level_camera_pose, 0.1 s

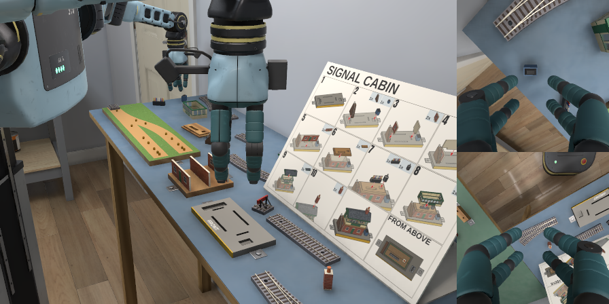R 10 217 496, 0 100 0, 5 0 100, 27, tips 19 -22 131, 19 22 131, -19 22 131, -19 -22 131. L -184 391 1597, 0 100 0, -20 0 -98, 37, tips 19 26 131, 19 -27 131, -19 -27 131, -19 27 132. Base. Camera 1310, 0 38 93, 100 1 0
R502554374500600500505500600027t500500500i500500500m500500500r500500500 L454598649500600500480500402037t500500500i500500500m500500500r500500500 B500500500

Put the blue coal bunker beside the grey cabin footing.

R503554374500600500505500600027t500500499
